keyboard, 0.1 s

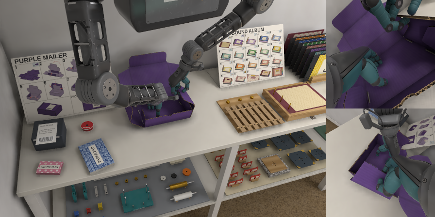R 109 811 1032, 28 95 9, -91 30 -28, 0, tips 18 35 106, 19 52 109, 7 46 63, -10 44 56. L -10 890 987, 1 100 1, 21 0 -98, 53, tips 15 -13 124, 22 -81 126, 4 -80 125, -13 -81 122. Base. Camera 908, 2 66 75, 100 -3 0

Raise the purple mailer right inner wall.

R> d12 r2 w5 k1 j4 thumb -1 -7 4 index -1 6 4 middle 0 1 0 L> x1
